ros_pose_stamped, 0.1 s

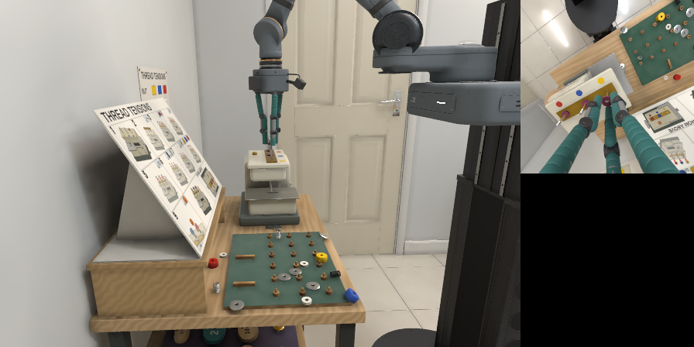R 511 -144 246, 1 0 -100, -22 97 0, 20. Base. Camera 561 832 413, -2 -96 -26, -100 2 -2
pose: {position: {x: 0.5111, y: -0.1444, z: 0.2458}, orientation: {x: -0.112, y: 0.994, z: -0.001, w: 0.004}}
gripper: {position: 0.0203}
base: {forward: 0.0000, left: 0.0000, turn_left: 0.000}

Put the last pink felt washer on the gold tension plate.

pose: {position: {x: 0.5114, y: -0.1448, z: 0.2418}, orientation: {x: -0.056, y: 0.998, z: -0.002, w: 0.003}}
gripper: {position: 0.0108}
